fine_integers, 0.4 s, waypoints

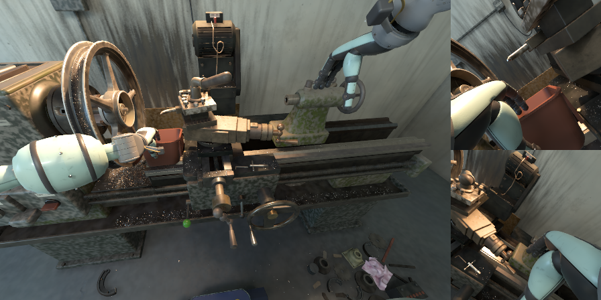R 500 -320 348, 0 0 -100, 100 0 0, 96, tips 15 -12 123, 21 106 124, 4 106 125, -13 107 122. L 684 191 80, 38 0 -92, -92 0 -38, 63, tips 15 -8 125, 21 -86 126, 4 -86 125, -13 -87 122. Camera 132 -11 518, 75 -10 -66, -13 -99 0
49956,-31982,34750,22220,22200,-20,9600,1496,-1204,12306,2111,10565,12424,395,10633,12532,-1254,10669,12163,68428,19091,8017,-20077,20010,-3942,6338,1484,-781,12454,2113,-8596,12571,382,-8643,12535,-1269,-8664,12183

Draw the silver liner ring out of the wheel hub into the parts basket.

49946,-31984,34761,22221,22202,-23,9600,1492,-1200,12307,2113,10562,12425,393,10631,12533,-1256,10666,12164,66659,20039,14746,-20077,20021,-3934,9589,1480,946,12360,2117,-10320,12480,378,-10395,12541,-1273,-10468,12193
